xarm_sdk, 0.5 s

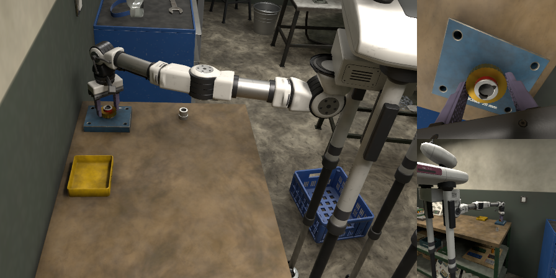R 948 -62 52, 0 -1 -100, 65 76 -1, 57. Base. Camera 454 1111 930, 8 -78 -62, -98 -17 8
arm.set_servo_cartesian([947.6, -62.5, 52.2, -179.5, 0.1, 139.1])
arm.set_gripper_position(444)
base.move(0.0, 0.0, 0.0)

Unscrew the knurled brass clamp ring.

arm.set_servo_cartesian([947.9, -60.7, 53.0, -179.6, 0.1, 113.5])
arm.set_gripper_position(522)
